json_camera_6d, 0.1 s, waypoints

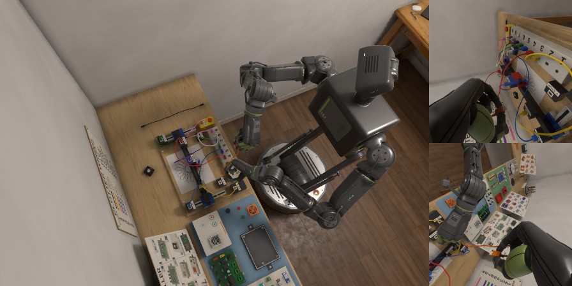R 82 6 1078, -61 43 67, 40 89 -21, 0, tips 14 37 123, 16 59 124, 7 45 63, -10 42 56, -22 42 51. L 49 143 1293, -76 52 39, 41 85 -33, 2, tips 17 -34 106, 18 -57 108, 6 -45 63, -10 -43 56, -22 -41 51. Base. Camera 1424, 3 -38 -92
{"right": {"position": [0.082, 0.006, 1.078], "rotation": [0.683, -0.145, 0.716, 0.405, 0.891, -0.206], "gripper": 0.000, "thumb": [0.014, 0.037, 0.123], "index": [0.016, 0.059, 0.124], "middle": [0.007, 0.045, 0.063], "ring": [-0.010, 0.042, 0.056], "little": [-0.022, 0.042, 0.051]}, "left": {"position": [0.049, 0.143, 1.293], "rotation": [0.502, 0.089, 0.860, 0.413, 0.849, -0.329], "gripper": 0.002, "thumb": [0.017, -0.034, 0.106], "index": [0.018, -0.057, 0.108], "middle": [0.006, -0.045, 0.063], "ring": [-0.010, -0.043, 0.056], "little": [-0.022, -0.041, 0.051]}, "base": [0.000, 0.000, 0.000]}

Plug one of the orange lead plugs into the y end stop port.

{"right": {"position": [0.084, 0.019, 1.069], "rotation": [0.682, -0.142, 0.717, 0.405, 0.890, -0.208], "gripper": 0.000, "thumb": [0.016, 0.046, 0.120], "index": [0.017, 0.051, 0.121], "middle": [0.006, 0.045, 0.063], "ring": [-0.010, 0.041, 0.057], "little": [-0.021, 0.042, 0.051]}, "left": {"position": [0.042, 0.136, 1.303], "rotation": [0.497, 0.093, 0.863, 0.413, 0.849, -0.329], "gripper": 0.000, "thumb": [0.017, -0.040, 0.104], "index": [0.020, -0.051, 0.105], "middle": [0.006, -0.045, 0.063], "ring": [-0.010, -0.043, 0.056], "little": [-0.022, -0.041, 0.051]}, "base": [0.000, 0.000, 0.000]}
